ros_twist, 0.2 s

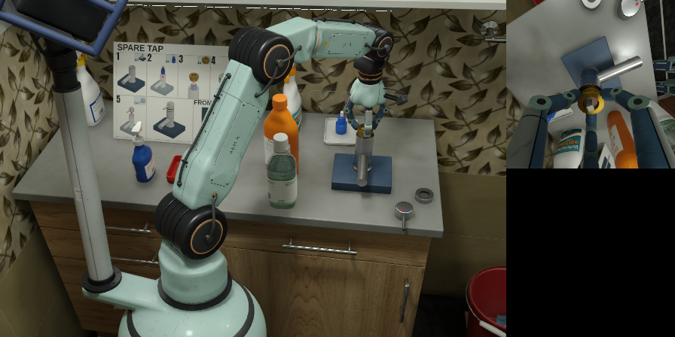R 465 -278 166, 1 1 -100, -70 71 0, 33, tips 0 -24 146, 22 12 147, -20 13 146. Camera -781 -447 1069, 72 28 -64, 32 -94 -6

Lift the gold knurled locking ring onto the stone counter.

twist: {linear: {x: 0.000, y: 0.000, z: 0.000}, angular: {x: 0.00, y: 0.00, z: 0.00}}
gripper: {position: 0.019}
thumb: {thumb_x: 0.000, thumb_y: 0.000, thumb_z: 0.000}
index: {index_x: 0.000, index_y: 0.000, index_z: 0.000}
middle: {middle_x: 0.000, middle_y: 0.000, middle_z: 0.000}
